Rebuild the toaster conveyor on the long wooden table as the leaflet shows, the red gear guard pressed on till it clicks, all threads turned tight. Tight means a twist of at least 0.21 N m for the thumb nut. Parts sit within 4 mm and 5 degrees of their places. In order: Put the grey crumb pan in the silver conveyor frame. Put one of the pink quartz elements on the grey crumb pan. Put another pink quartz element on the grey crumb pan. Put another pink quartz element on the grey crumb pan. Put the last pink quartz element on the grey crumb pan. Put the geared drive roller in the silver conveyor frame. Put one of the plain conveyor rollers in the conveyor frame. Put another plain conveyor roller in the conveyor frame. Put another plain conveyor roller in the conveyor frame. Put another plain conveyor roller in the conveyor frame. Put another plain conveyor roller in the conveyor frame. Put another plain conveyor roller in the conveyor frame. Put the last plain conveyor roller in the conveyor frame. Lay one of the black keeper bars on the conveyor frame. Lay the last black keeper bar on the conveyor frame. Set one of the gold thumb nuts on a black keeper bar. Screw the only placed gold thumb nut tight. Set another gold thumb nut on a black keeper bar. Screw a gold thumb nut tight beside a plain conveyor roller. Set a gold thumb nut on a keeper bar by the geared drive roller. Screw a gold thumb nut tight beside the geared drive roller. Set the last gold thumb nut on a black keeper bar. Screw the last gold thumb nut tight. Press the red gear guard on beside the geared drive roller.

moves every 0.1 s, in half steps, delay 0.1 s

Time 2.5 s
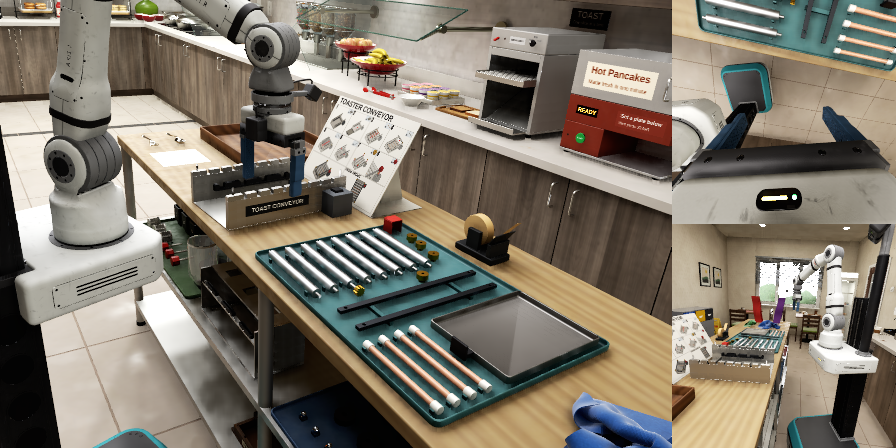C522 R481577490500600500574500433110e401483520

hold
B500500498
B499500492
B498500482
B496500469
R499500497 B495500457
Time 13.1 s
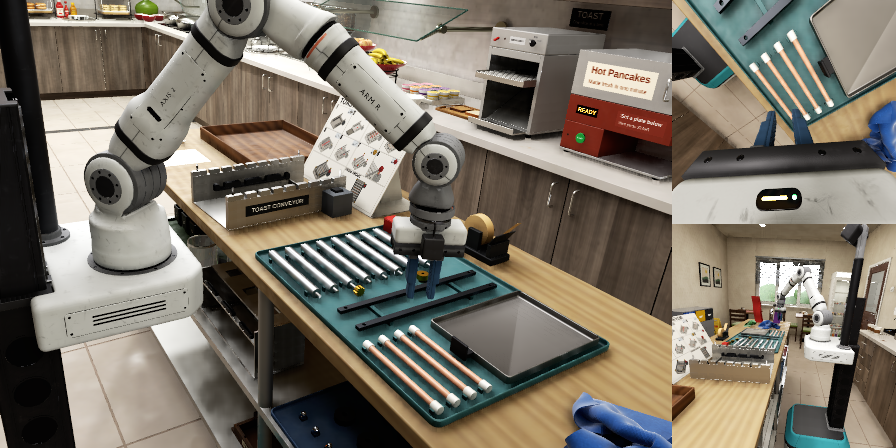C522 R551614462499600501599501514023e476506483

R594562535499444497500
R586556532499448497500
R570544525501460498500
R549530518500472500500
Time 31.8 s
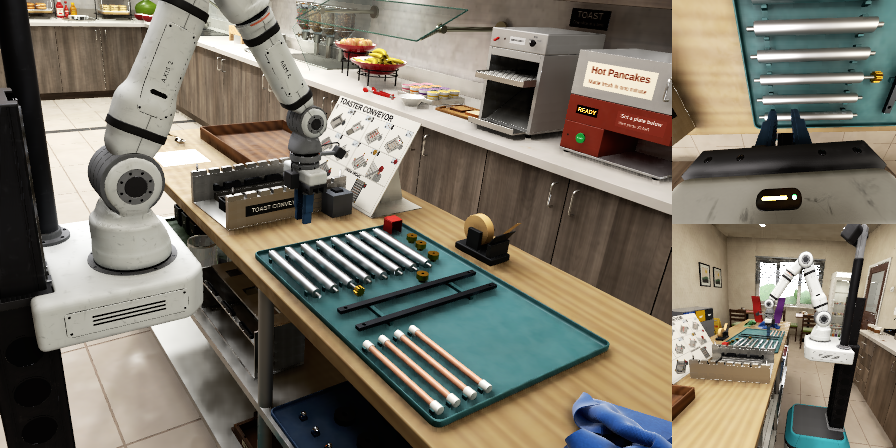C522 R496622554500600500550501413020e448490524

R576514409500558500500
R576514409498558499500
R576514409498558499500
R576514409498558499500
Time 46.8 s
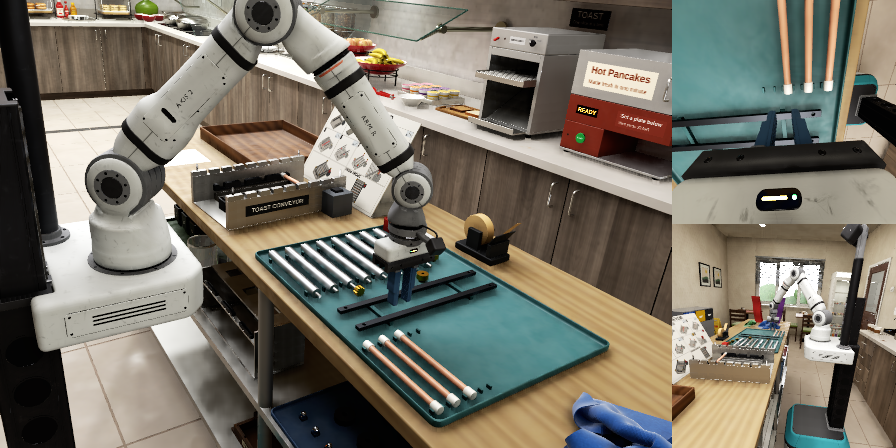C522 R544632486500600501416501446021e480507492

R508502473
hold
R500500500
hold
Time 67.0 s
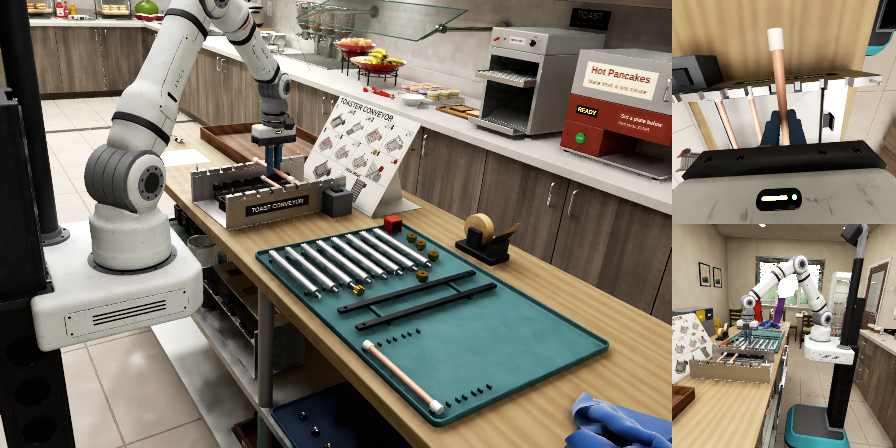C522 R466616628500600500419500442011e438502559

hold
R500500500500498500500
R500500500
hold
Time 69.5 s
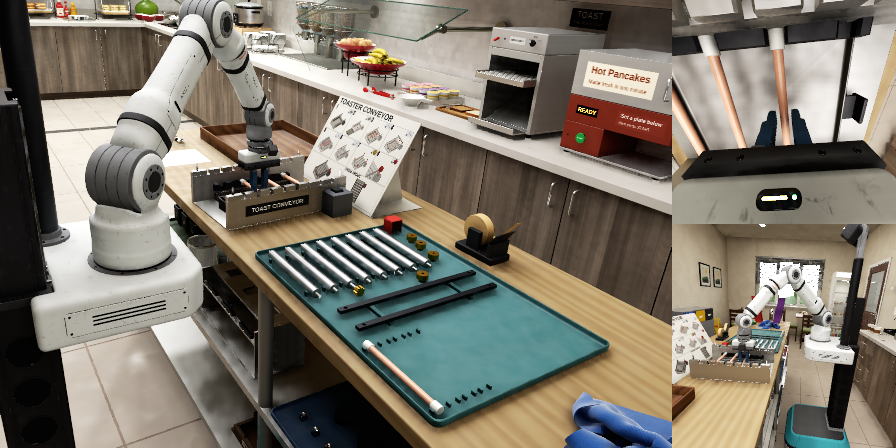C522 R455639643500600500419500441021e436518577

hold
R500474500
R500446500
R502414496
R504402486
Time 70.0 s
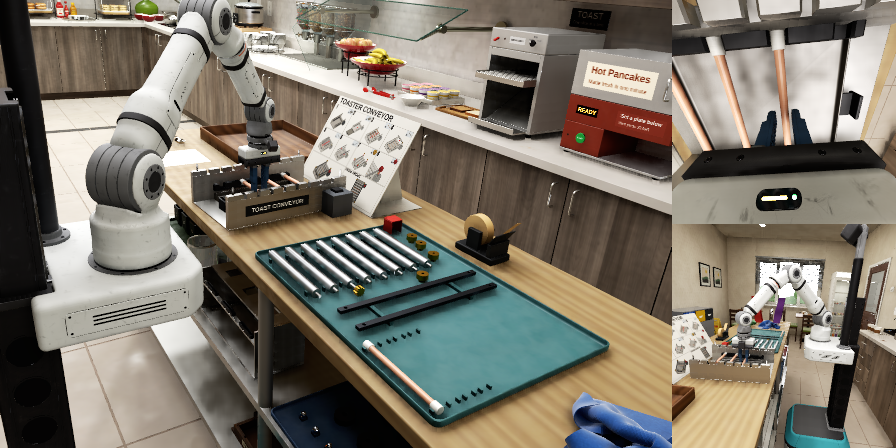C522 R455634643500600500419500441021e436515575

R515408461500502500500
R528430432500504500500
R540460406500506500500
R544484397500506500500
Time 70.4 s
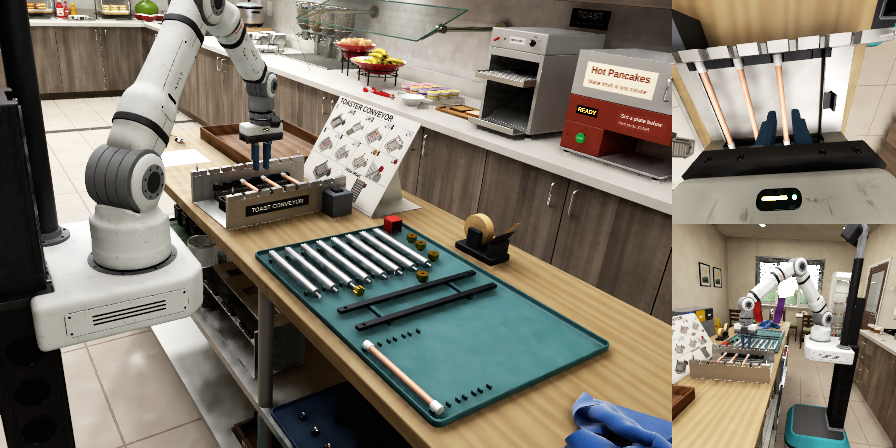C522 R459616634500600501418500443021e435502560

R544500393498506499500
R544504393
R544506393498504499500
R546508393
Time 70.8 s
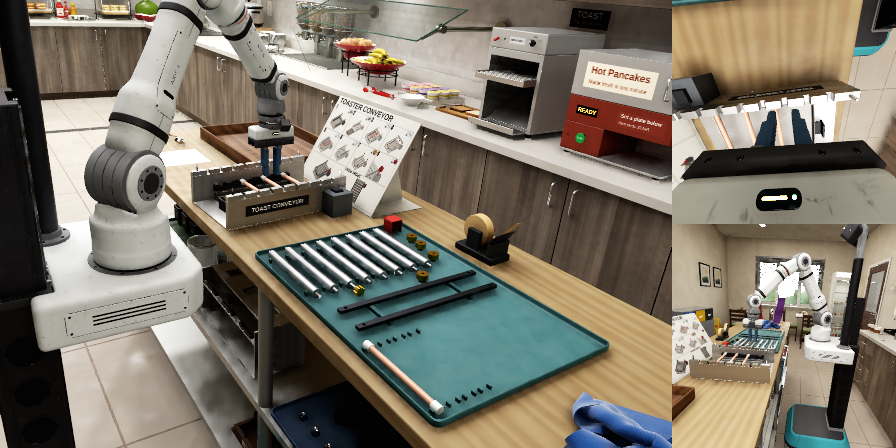C522 R468615615500600501416500445021e437497551

R546510393
R544512393
R544512393
R544514393
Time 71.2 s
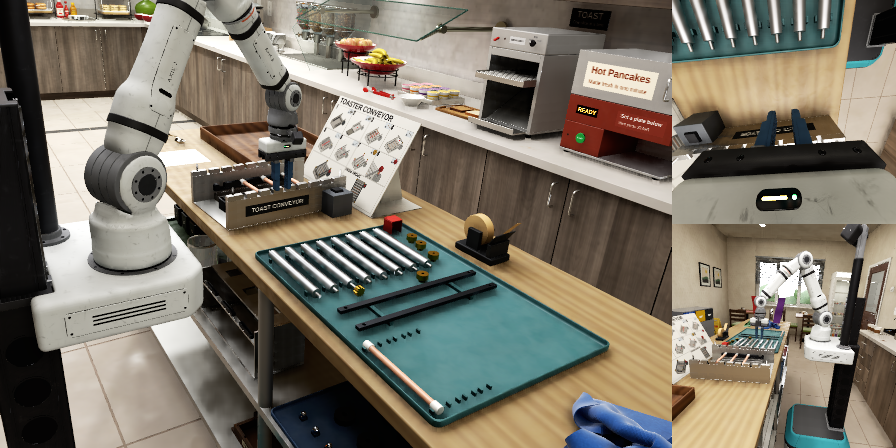C522 R478618591500600501416500446021e440492538

R546514393
R546514393
R546512393
R544512393
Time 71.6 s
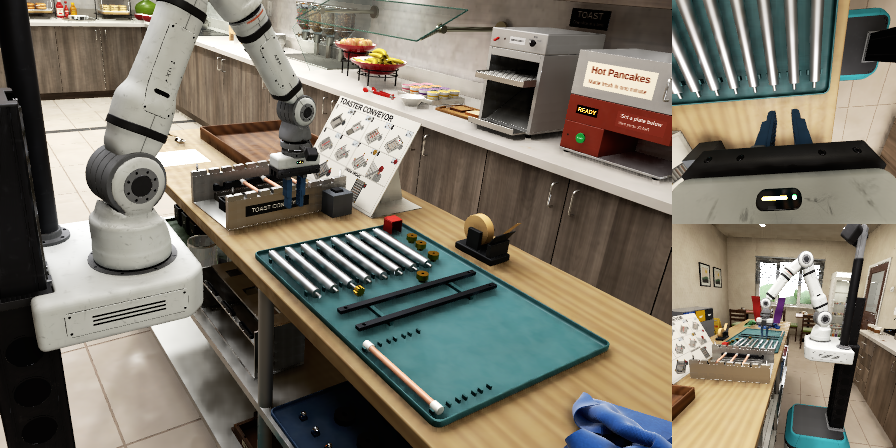C522 R486620572500600501416500446021e443490531

R544512393
R546512393
R546514393
R546514393
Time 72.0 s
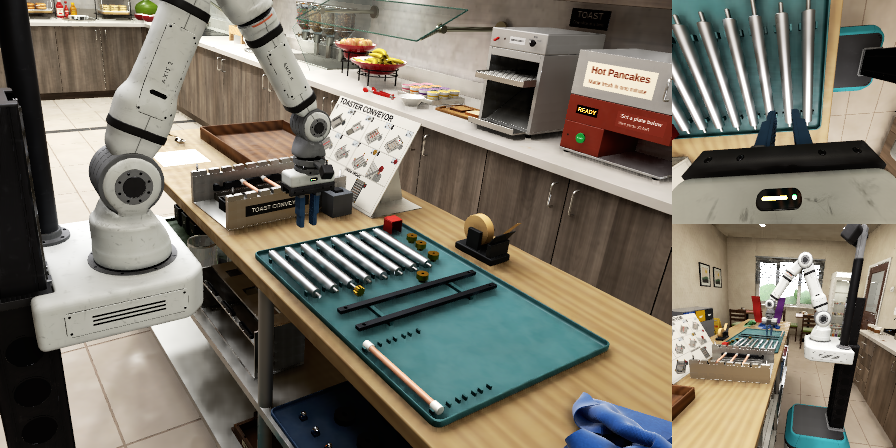C522 R495623551500600501416500446021e448489522

R546514393
R546512393
R546514392
R546514392
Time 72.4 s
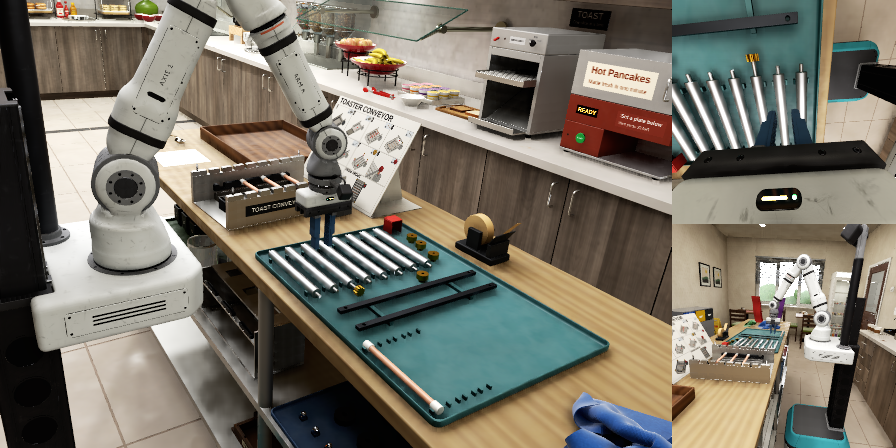C522 R506626527500600501416501446021e455491512

R546514392
R546512393
R546512393
R546514392
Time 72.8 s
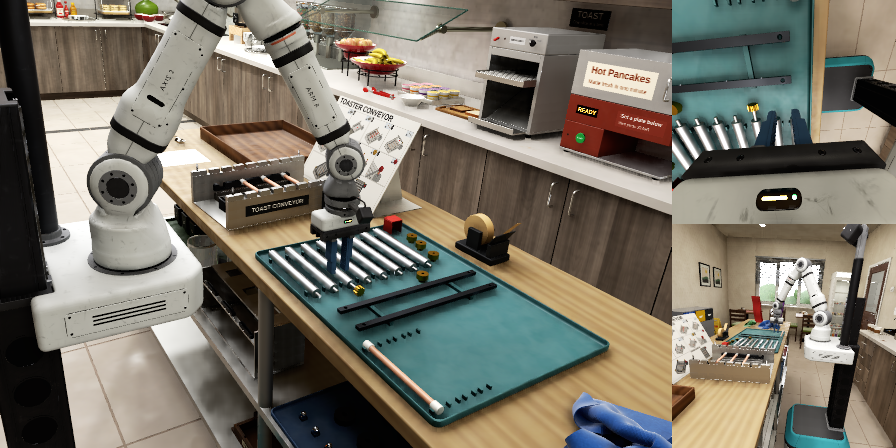C522 R514628508500600501416501446021e461493505

R546514392
R546514393
R544512397
R543512405
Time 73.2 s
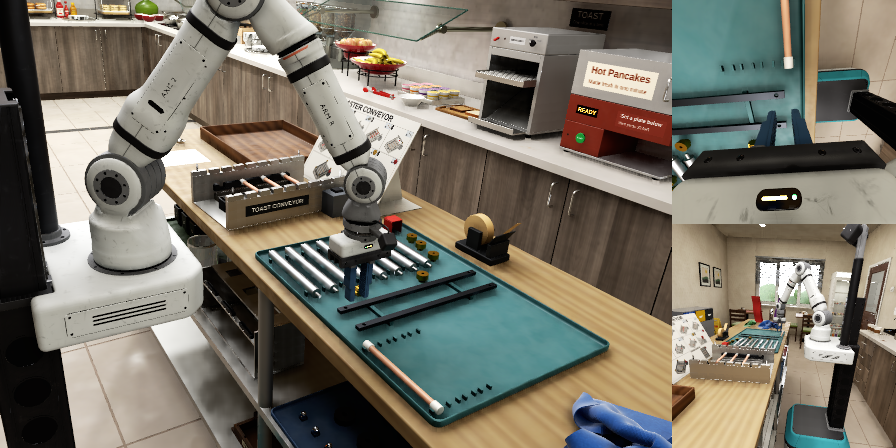C522 R524631485500600501416501446021e469499492

R534510425
R522506451
R511502474
hold
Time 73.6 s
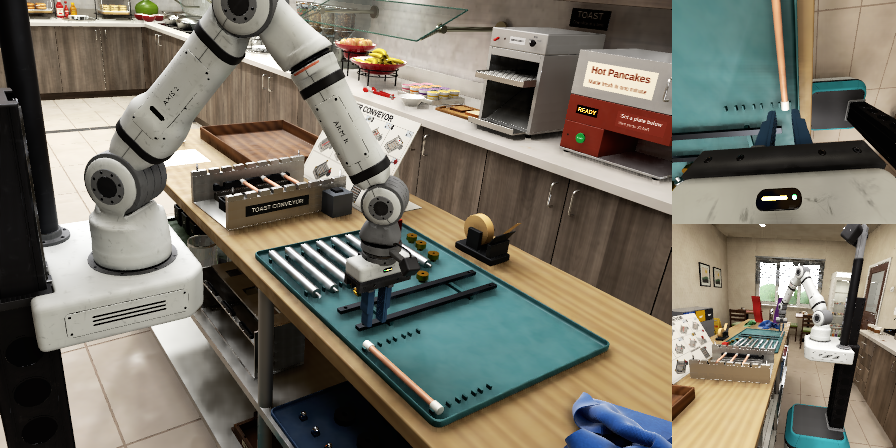C522 R530633472500600501416501446021e472502486

hold
hold
hold
R513508480
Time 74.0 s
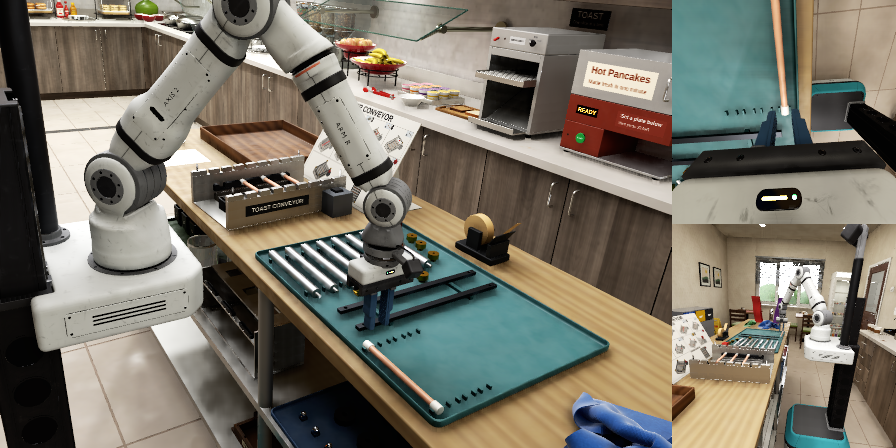C522 R530633471500600500416501446021e473503486

R526516457
R540530435
R546536426
R539544438500502500500
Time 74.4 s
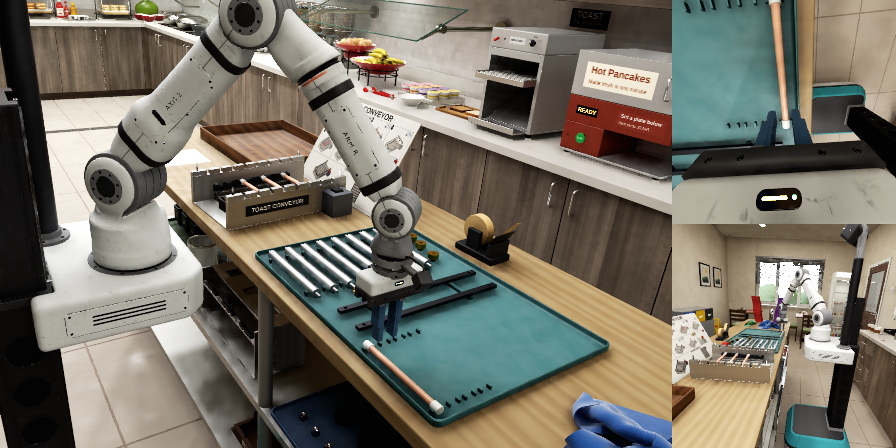C522 R535636464500600500416501446021e477507481

R526546457
R512546479
R503542493
R500526500
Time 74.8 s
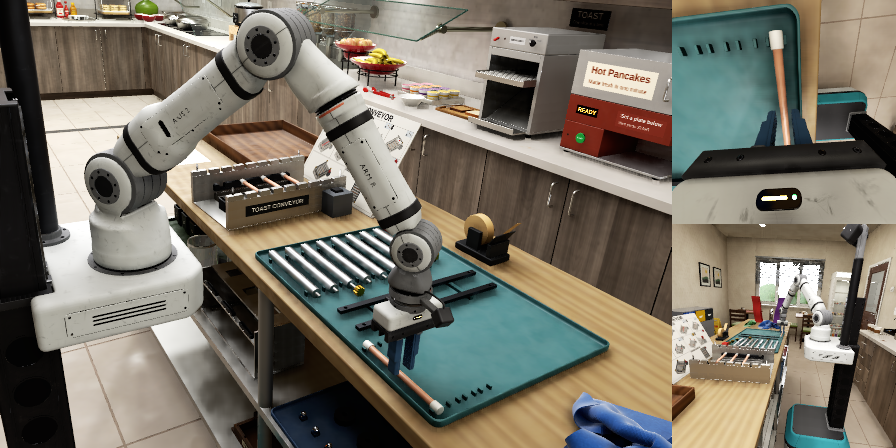C522 R541645454500600501415500447021e484516475

R500510500
hold
R499500502500500500496
R500500500
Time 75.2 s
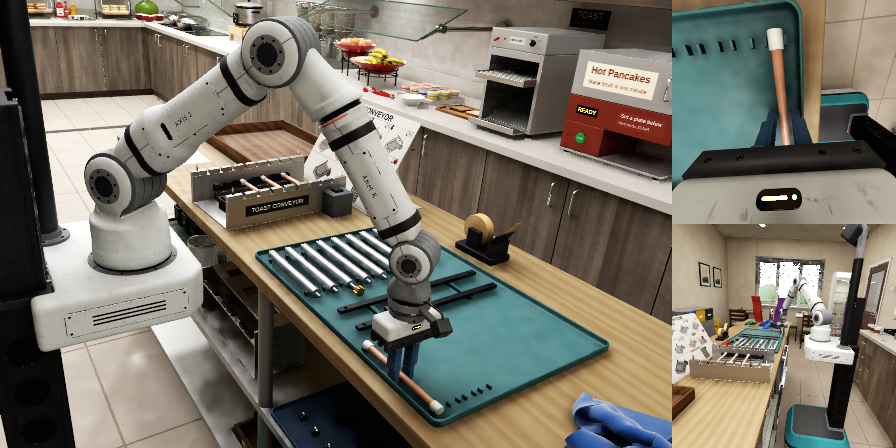C522 R541648454500600500415500447021e485518474

R500500500500500500496
R500500500500500500496
R500500500500500500496
R500500500500500500497
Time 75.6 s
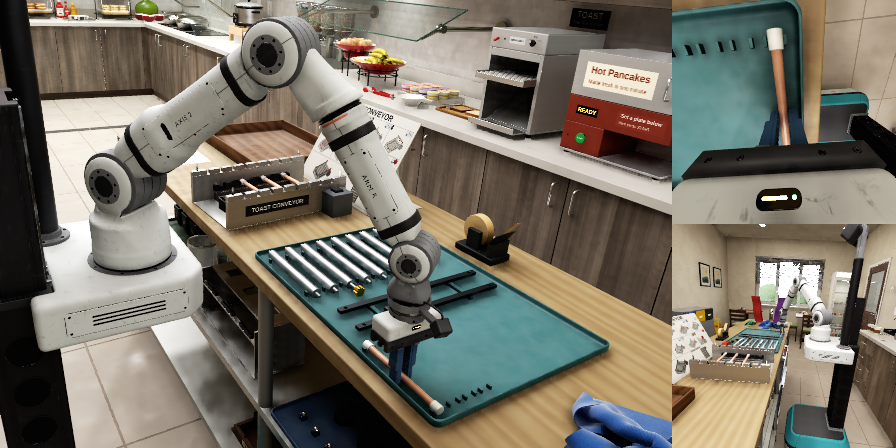C522 R541648454500600500415500447013e485518474

R500500500500500500497
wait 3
R500474500
R498446504
R491418520
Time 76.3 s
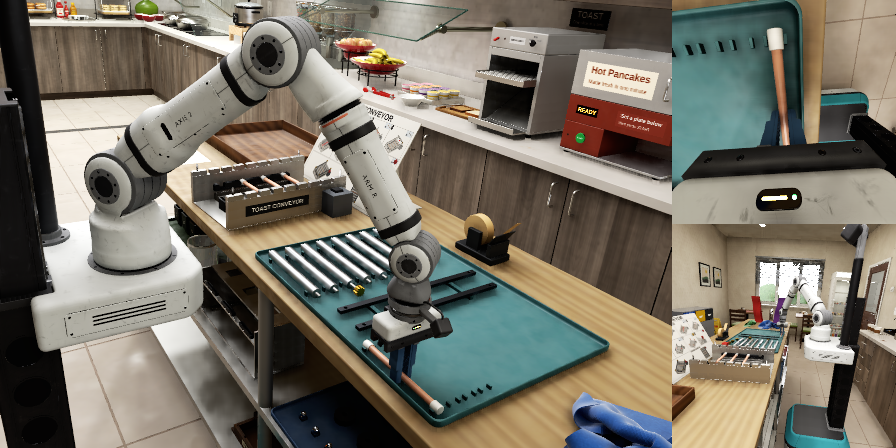C522 R541647454500600501415500447011e485518474

R479414543500498500500
R468428571
R458452593
R453472606
